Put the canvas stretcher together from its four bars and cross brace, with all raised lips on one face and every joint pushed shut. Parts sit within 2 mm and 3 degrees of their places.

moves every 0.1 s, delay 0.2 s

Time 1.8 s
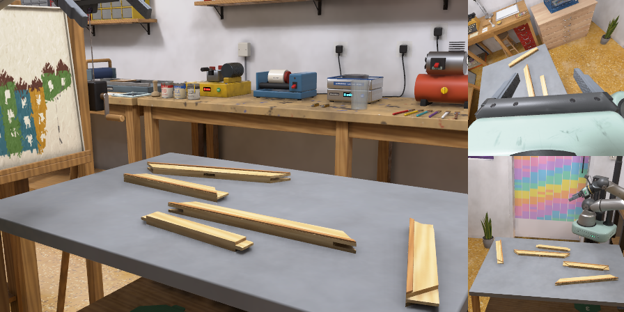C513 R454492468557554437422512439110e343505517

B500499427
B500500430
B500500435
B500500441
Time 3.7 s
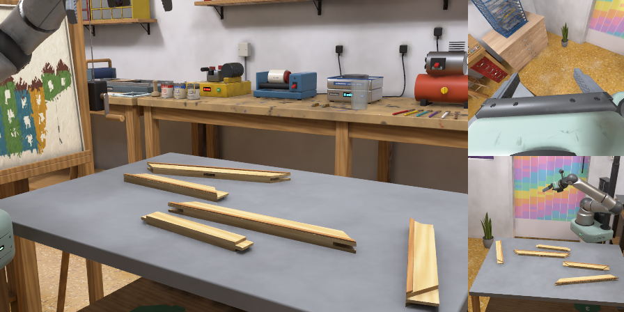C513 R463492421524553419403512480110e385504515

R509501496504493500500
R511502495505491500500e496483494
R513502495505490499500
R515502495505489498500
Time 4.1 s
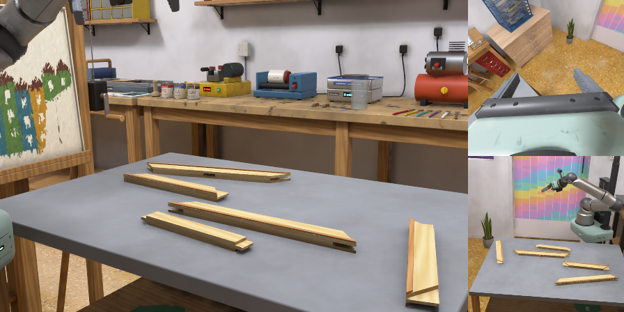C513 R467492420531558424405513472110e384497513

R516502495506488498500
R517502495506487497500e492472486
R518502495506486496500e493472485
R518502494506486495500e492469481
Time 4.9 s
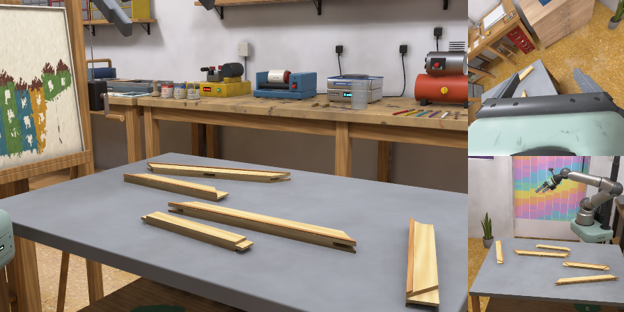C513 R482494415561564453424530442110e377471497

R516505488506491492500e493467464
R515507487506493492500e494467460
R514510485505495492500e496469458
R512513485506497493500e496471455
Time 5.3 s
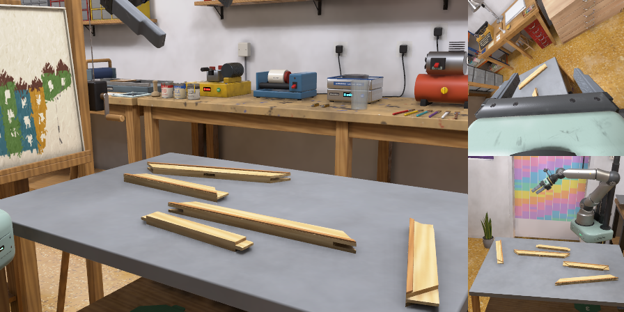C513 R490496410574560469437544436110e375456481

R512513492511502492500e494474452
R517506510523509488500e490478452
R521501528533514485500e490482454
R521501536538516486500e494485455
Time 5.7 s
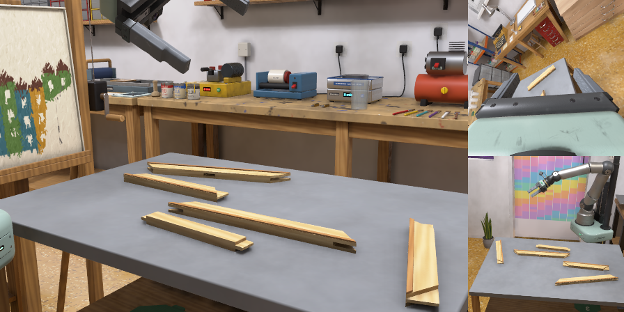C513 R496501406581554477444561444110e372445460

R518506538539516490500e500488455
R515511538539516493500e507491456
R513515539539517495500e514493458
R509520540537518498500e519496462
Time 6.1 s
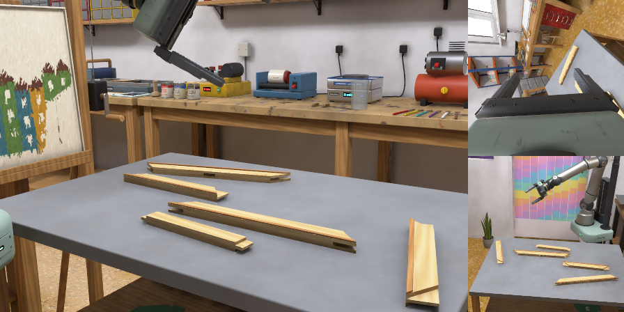C513 R505503422586549486451587503110e372439441

R505525541535517501500
R501529541533517503500
R497531540531518505500e530503477
R493533541528518506500e532505483
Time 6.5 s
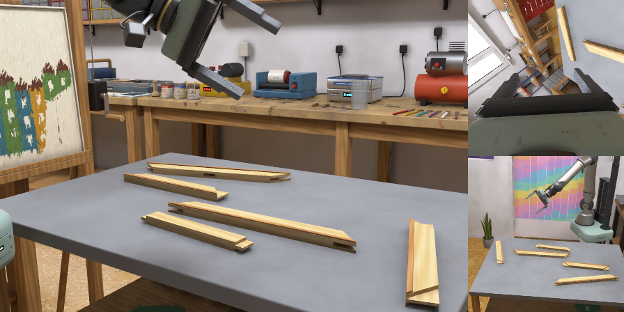C513 R508513440584554491462569561110e383439425

R489534541525518507500e533507487
R486535537522518509500e533509491
R483534535519517509500e532510495
R480532533516516508500e531510498
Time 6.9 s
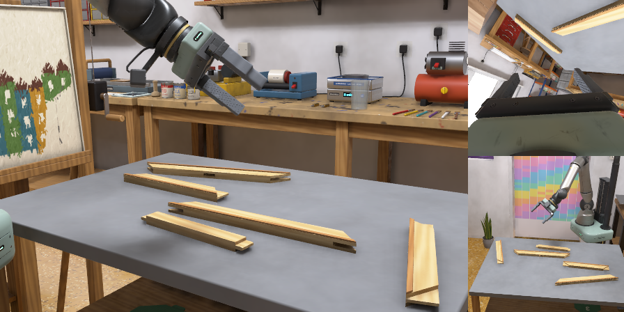C513 R504528458576565493479534592110e398442419

R479530530513515508500
R479528527510514508500
R479526524508513508500
R479523520507511507500e521510505
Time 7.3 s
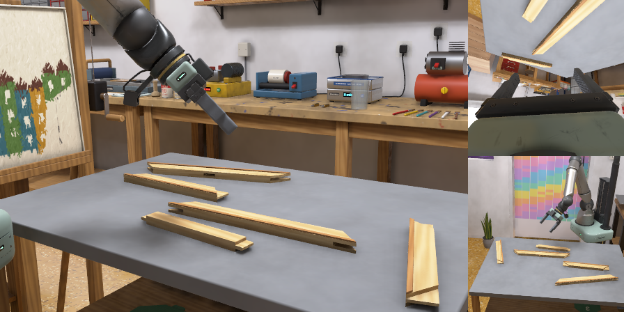C513 R495542472565576492501510599110e411446420

R481519517505510505500e518510505
R483516514504509504500e515509506
R486513512503507504500e512507506
R489510508502505503500e509505505
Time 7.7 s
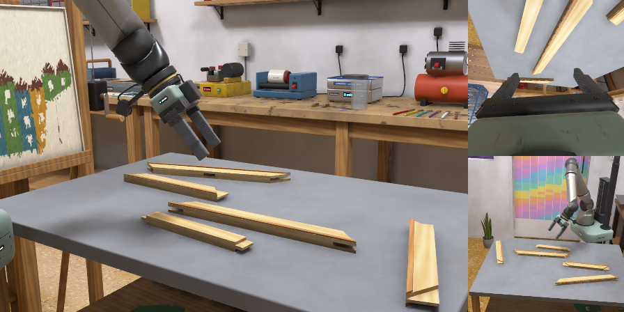C513 R486552480556582489517502598110e419451423

R492507505501503502500e506503503
R495504503
R498501501500501501500
hold
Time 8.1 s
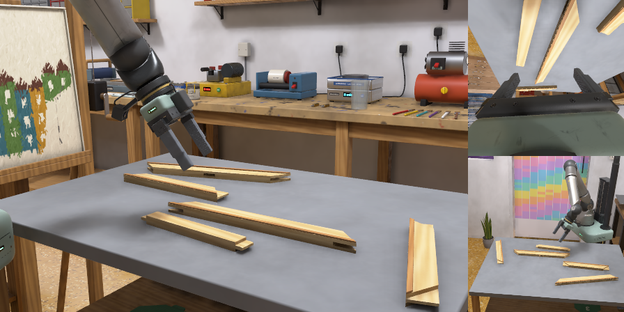C513 R482556483552585487524500597110e422452425

hold
hold
R501499502500501500460
R502500505500504501460
R503505512501510503466
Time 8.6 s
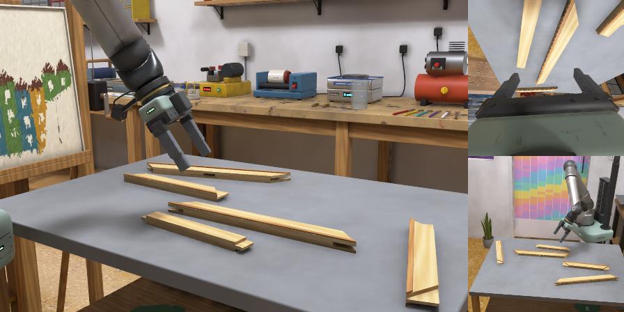C513 R482556484551585487525500597110e422453425

R504513519502516504500
R504526522502519505500
R504535520502518505500e535532524
R503530514502512503500e525525517
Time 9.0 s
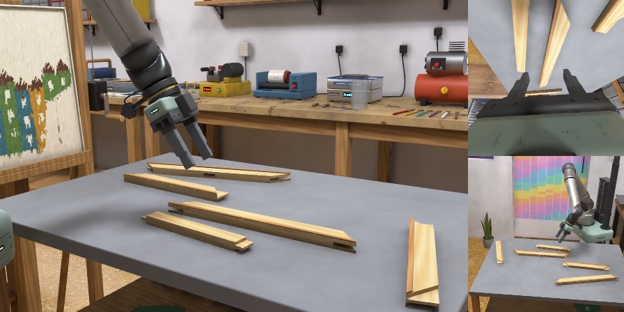C513 R483560490544588480542500591069e433461433

R502518507501506501500e512514509
R500507503
hold
hold
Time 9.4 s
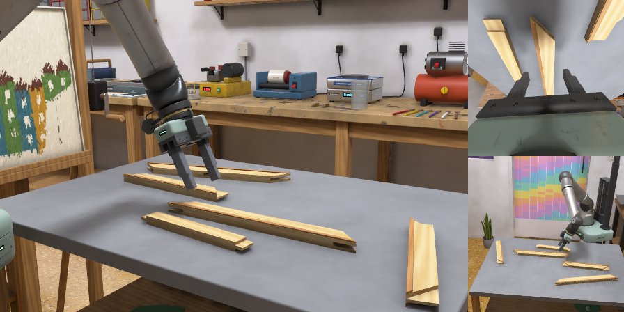C513 R484571495536590475556500583069e440468438

hold
hold
R504501497
R509504493
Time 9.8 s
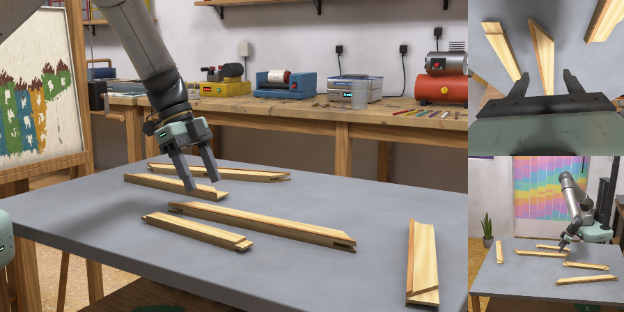C513 R484571495536590475556500583069e440468438

R520509486
R529514480
R529519480e514514489
R525521483e514515490
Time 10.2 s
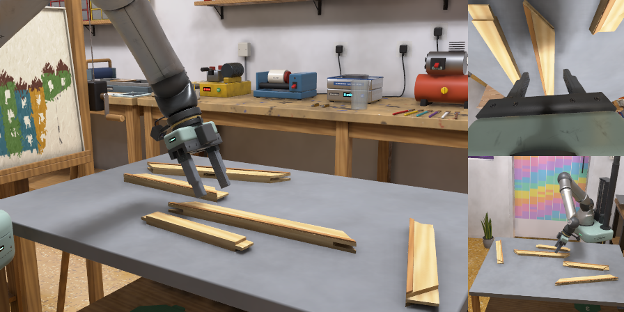C513 R492575489536590475556500583069e443471435

R517519489
R509516493
R504510497
R502505499
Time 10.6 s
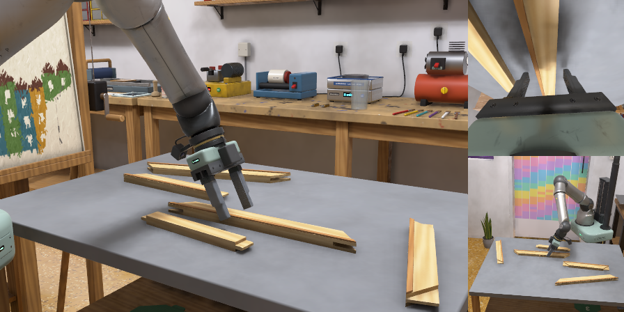C513 R500583484536590475556500583069e448477433

hold
hold
R500500500500500500460
R500500500500500500460
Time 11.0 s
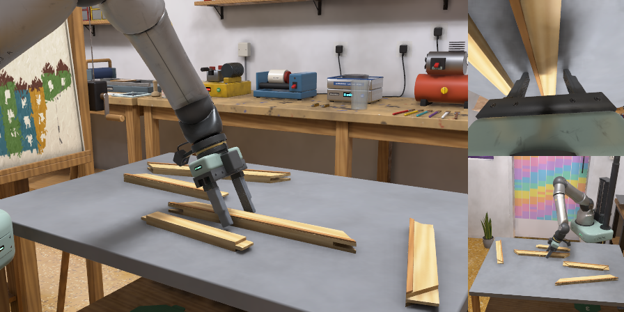C513 R501585484536590475556500583069e448477433

R500500500500500500460
R500500500500500500490
R500500500500500500490
R500500500500500500490
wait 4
R500497500
R500493500
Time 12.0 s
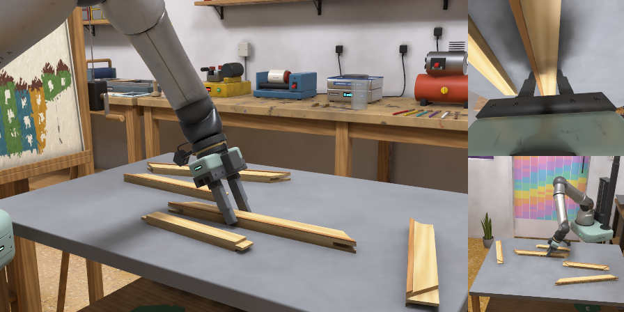C513 R501585484537590475556500583040e448477433

R500484500
R500477500
R501477500500498500500
R504482501500495500500e495493492
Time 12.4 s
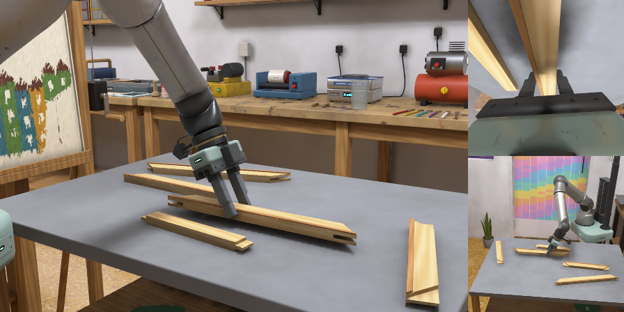C513 R501578484536590475556500583040e446474432

R510489502500489500500e499498489
R514495503500482500500e501500488
R517497505500477500500e502502486
R519497505500474499500e503504483
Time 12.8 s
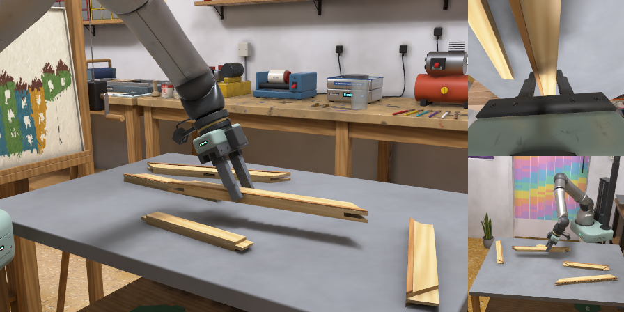C513 R505573485540590482541500591040e445472428

R520497505500473499500
R520498506500473500500
R520499506500473500500
R519499505501473500500
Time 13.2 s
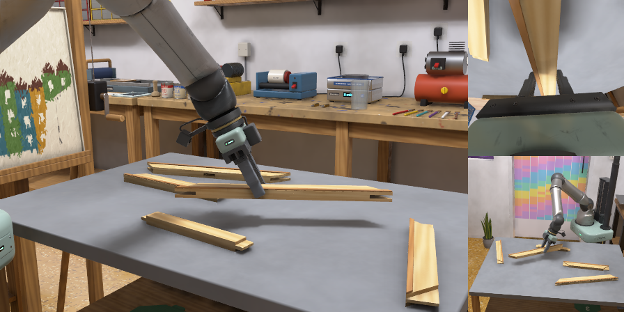C513 R513572487544590499501501600040e447475420

R518499505501473500500e511519477
R518500505500473499500e513524477
R518501505500473499500
R518502505500473500500
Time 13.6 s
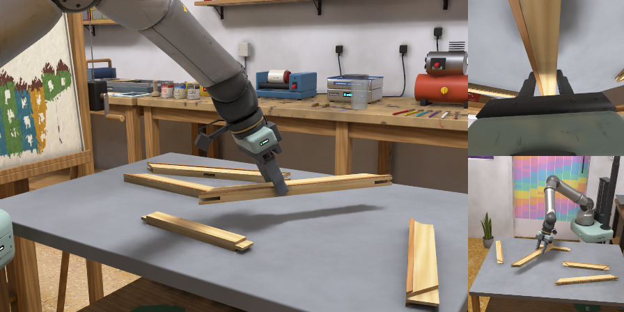C513 R522572490540590518459500591040e451483410

R518502504500473500500
R517503504500472499500
R517503504500472499500e514539493
R517504505501473499500e514540499
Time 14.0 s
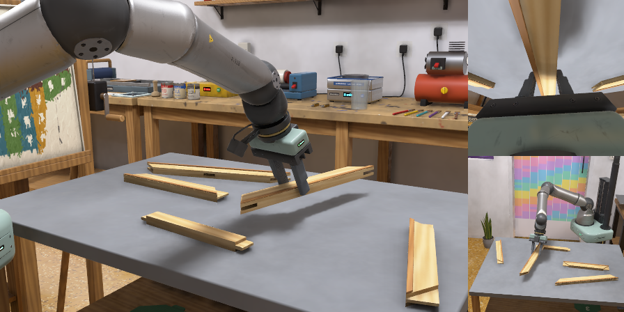C513 R529573492529590533425500566040e458498404

R516504504501473500500e512536507
R516504504500474499500e511533515
R514505503500477499500
R512505502500480499500
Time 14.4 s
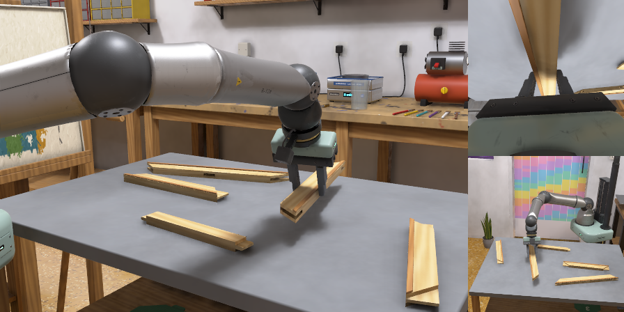C513 R537575493513590542405499530040e463515407

R508502502500487499500
R504501502500494500500
hold
hold
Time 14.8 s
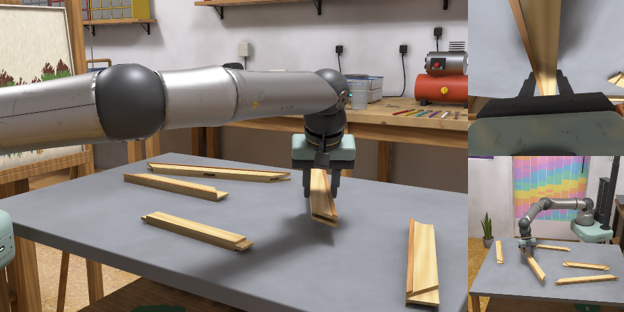C513 R540576494504590544400500509040e466521414

hold
R500501499
R500504500
R500508500
R500513500
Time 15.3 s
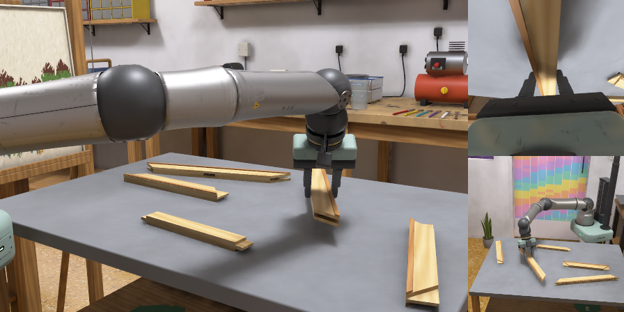C513 R540577494504590544400500509040e466521415

R500515500
R500514500
R500510500
R500505500
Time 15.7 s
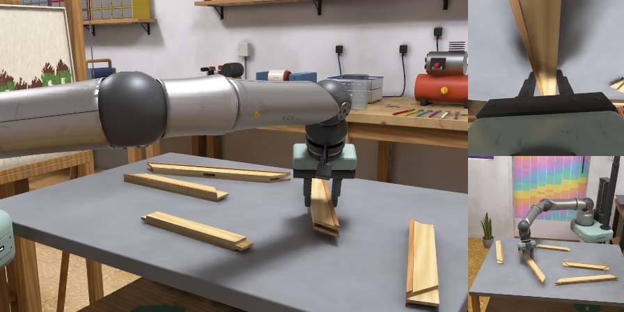C513 R541582494504590544400500509040e466524414

hold
hold
R500500500500499500522
hold
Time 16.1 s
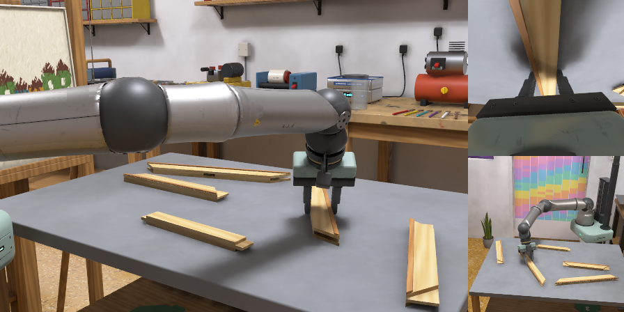C513 R541584494504590544400500509040e466525414

R500500500500500500500
hold
hold
R499498499
R499493497
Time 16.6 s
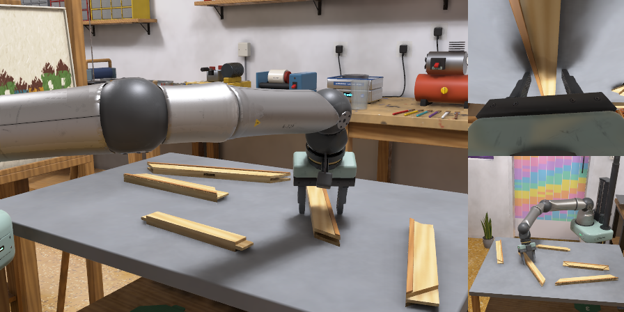C513 R541584494504590544400500509062e466525414

R499485492
R499478489
R497476489500502500500e497487488
R494480491500505500496e495487483
